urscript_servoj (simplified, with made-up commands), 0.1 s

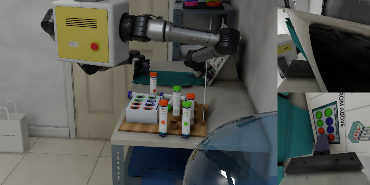R joints 68 78 -102 123 11 -67 39, 456 -445 910, 67 -37 -65, 31 -66 69, 0. L joints 40 -2 -35 57 103 -101 90, 472 -76 907, -65 -75 -13, 75 -66 1, 0. Torso joints 361. Base. Camera -1527 -894 1528, 86 38 -34, 40 -92 0
right: servoj([1.1862, 1.3555, -1.7842, 2.1528, 0.1979, -1.1733, 0.6830])
right: rq_move(255)
left: servoj([0.6940, -0.0287, -0.6181, 1.0011, 1.8046, -1.7641, 1.5676])
left: rq_move(255)
set_torso([0.361])
set_base([0.000, 0.000, 0.0000])

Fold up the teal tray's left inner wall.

right: servoj([1.1870, 1.3587, -1.7843, 2.1269, 0.1916, -1.1534, 0.6762])
right: rq_move(241)
left: servoj([0.6979, -0.0355, -0.6180, 0.9920, 1.8041, -1.7611, 1.5639])
set_base([0.000, 0.000, -0.0004])
